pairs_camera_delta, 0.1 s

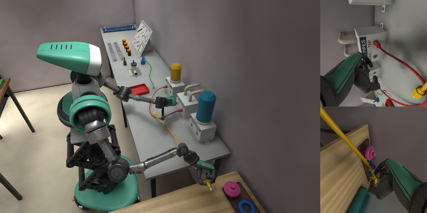R 238 388 979, 16 97 -20, 96 -10 28, 6, tips 18 32 107, 18 60 108, 6 45 63, -10 43 56, -22 42 51. L 54 -23 1450, -23 -2 97, -97 10 -23, 17, tips 17 -25 106, 17 -70 108, 6 -43 74, -10 -40 66, -21 -39 60. Base. Camera 1015, 0 -76 -64

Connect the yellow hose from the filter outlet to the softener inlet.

R: position x=+0 y=+0 z=+0 grip=-6 thumb thumb_x=+0 thumb_y=+21 thumb_z=-14 index index_x=+5 index_y=-20 index_z=-13 middle middle_x=+0 middle_y=+0 middle_z=+0 ring ring_x=+0 ring_y=+0 ring_z=+0 little little_x=+0 little_y=+0 little_z=+0 | L: position x=+0 y=+0 z=+0 grip=+1 thumb thumb_x=+0 thumb_y=+0 thumb_z=+0 index index_x=+0 index_y=-1 index_z=+0 middle middle_x=+0 middle_y=+0 middle_z=+0 ring ring_x=+0 ring_y=+0 ring_z=+0 little little_x=+0 little_y=+0 little_z=+0 | base forward=+0 left=-42 turn_left=+0.0
